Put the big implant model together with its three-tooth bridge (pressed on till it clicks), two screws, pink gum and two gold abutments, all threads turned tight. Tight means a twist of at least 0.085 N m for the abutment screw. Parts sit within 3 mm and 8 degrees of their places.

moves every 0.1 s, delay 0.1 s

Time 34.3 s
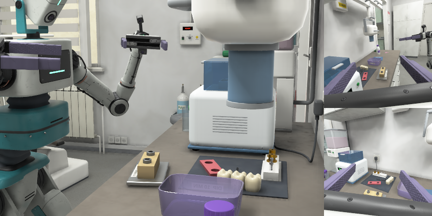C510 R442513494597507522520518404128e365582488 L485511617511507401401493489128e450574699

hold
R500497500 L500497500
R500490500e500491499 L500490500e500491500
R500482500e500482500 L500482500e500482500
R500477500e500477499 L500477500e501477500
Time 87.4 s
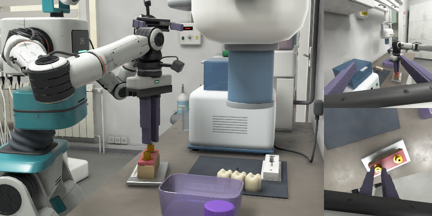C510 R491572524500600500444500417020e442524471 L500495632528507404404493472128e452558707

R500500500500448500500
R500500500500447500500
R500500500500447500500
R500500500500448500500e498496498
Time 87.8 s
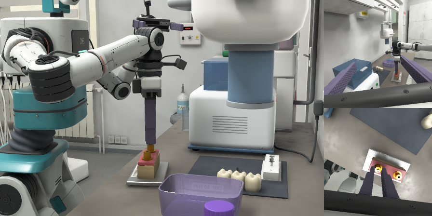C510 R491572524500600500521500402020e442524471 L500495632528507404404493472128e452558707

R500500500500448500500
R500500500500448500500
R500500500500448500500
R500500500500448500500
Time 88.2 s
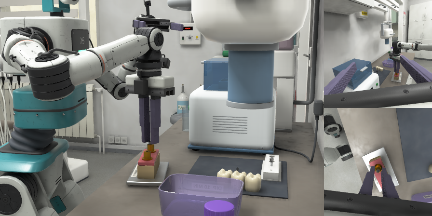C510 R491572524500600500585500447020e442523470 L500495632528507404404493472128e451558707

R500500500500447500500
R500500500500447500500
R500500500500448501500
R500500500500448501500
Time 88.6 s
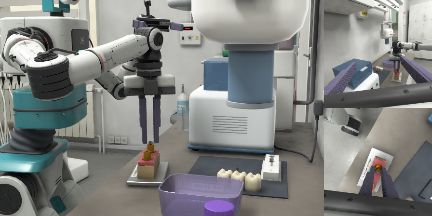C510 R491572524501600500597499525020e442523470 L500495632528507404404493472128e451558707

R500500500500448500500
R500500500500448500500
R500500500500451500500
R500500500500458500500
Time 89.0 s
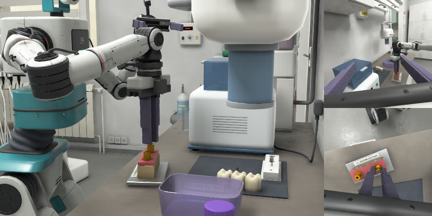C510 R491572524500600500550500587020e442522470 L500495632528507404404493472128e451558707

R500500500500472500500
R500500500500488500500
R500500500500497500500
hold
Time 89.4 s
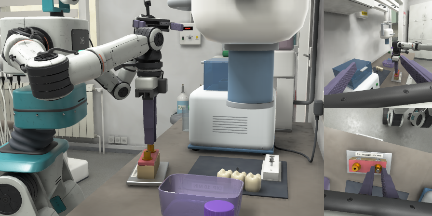C510 R491572524500600500517500598020e442522470 L500495632528507404404493472128e451558707

R500500500500500500481
hold
hold
hold
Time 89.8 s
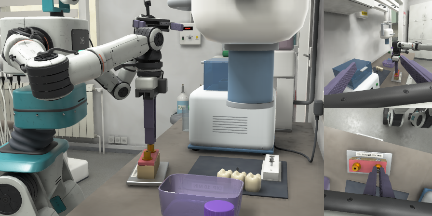C510 R491572524500600500517500599008e442522470 L500495632528507404404493472128e451558707

hold
hold
R500500500500508500500
R500500500500523500500e500496499
R500500500500536500500
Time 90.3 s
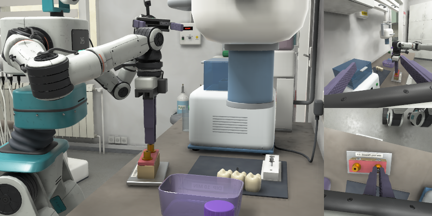C510 R491572524500600500522500598008e442522470 L500495632528507404404493472128e451558707

R500500500500545500500
R500500500500551500500
R500500500500552500500
R500500500500552500500
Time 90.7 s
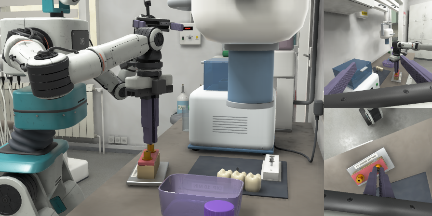C510 R491572524500600500577500564008e442522470 L500495632528507404404493472128e452558707

R500500500500553500500
R500500500500553500500
R500500500500552500500
R500500500500552500500
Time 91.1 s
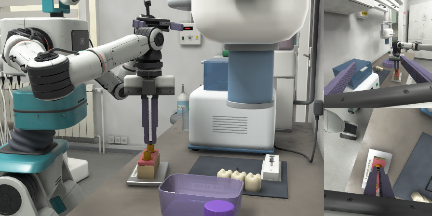C510 R491572524500600500599500488008e442523470 L500495632528507404404493472128e452558707

R500500500500552500500
R500500500500553500500
R500500500500553500500
R500500500500552500500
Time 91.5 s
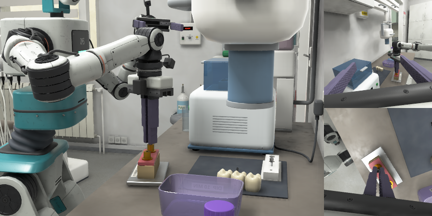C510 R491572524500600500560500420008e442523471 L500495632528507404404493472128e452558707

R500500500500552500500e500497500
R500500500500552500500
R500500500500553500500
R500500500500553500500
